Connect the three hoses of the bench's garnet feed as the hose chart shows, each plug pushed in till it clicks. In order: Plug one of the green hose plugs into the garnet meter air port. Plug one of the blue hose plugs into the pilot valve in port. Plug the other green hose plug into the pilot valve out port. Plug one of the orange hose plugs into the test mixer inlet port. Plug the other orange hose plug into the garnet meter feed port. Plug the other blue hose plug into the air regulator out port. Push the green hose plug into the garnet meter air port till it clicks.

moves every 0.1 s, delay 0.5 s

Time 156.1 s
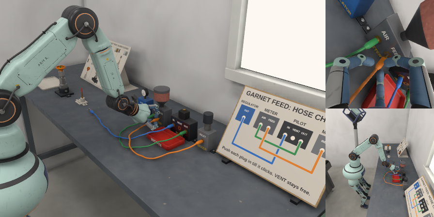C524 R492659569560561552579463451027t500479633i518510632m481512632e430539519

Rm501499500
Rm501499500
Rm502499500
Rm503499499
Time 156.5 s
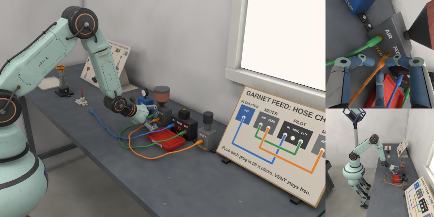C524 R491659568562560550578460452029t500479633i518510633m478512633e430539520

Rm503499499
hold
hold
Rm501500500
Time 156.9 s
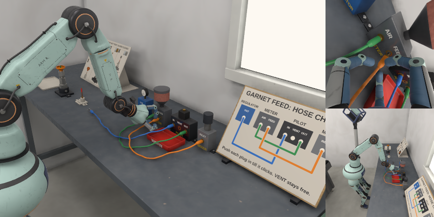C524 R491659568562560550578460452028t500479633i518510633m479511633e430539520

hold
hold
hold
hold
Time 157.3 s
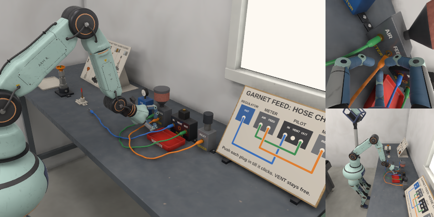C524 R491659568562560550578460452026t500479633i518510633m481510633e430539520

hold
hold
R500501500500500499500t500505500i496498500m504498500
hold
